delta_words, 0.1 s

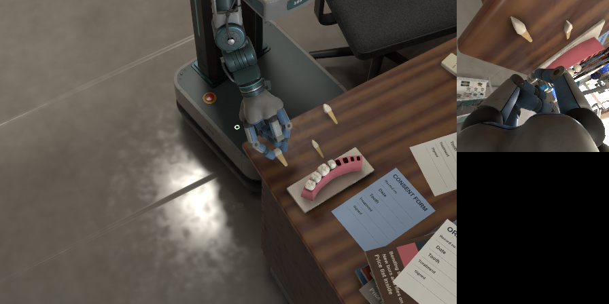R 61 1672 916, 33 74 -59, 46 -67 -58, 0, tips 0 22 128, 17 0 160, 0 -18 96, -17 0 160. Base. Camera 1737, -3 88 48, 100 3 0

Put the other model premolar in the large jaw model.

R right 6 up 13 away 2 tipnear 3 ccw 2 tipleft 8t500507493i485500493m500495501r515500493
